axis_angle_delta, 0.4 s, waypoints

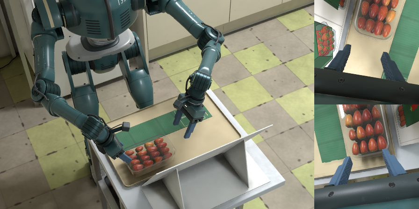R 595 -120 887, -6 45 -89, 100 8 -3, 64. L 586 106 900, 7 -37 -93, -99 -14 -2, 64. Base. Camera 1726 -386 2326, -65 23 -72, 37 93 -4

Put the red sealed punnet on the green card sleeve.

right position: 0.9 -1.0 -1.4; rotation: -0.93 -0.30 0.23 6.5
left position: -0.1 0.2 -2.6; rotation: 0.56 0.34 -0.76 3.1
base: 0.0 0.0 0.0
